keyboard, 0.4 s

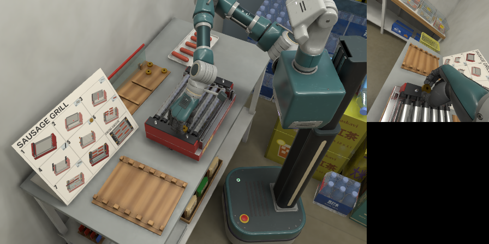R 13 1035 773, 0 100 0, -69 0 -73, 19, tips 16 31 124, 21 65 125, 4 65 125, -13 60 122, -28 62 109. Base. Camera 1196, 1 79 61, 100 -1 0

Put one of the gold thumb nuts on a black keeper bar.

> d10 f8 s4 x15
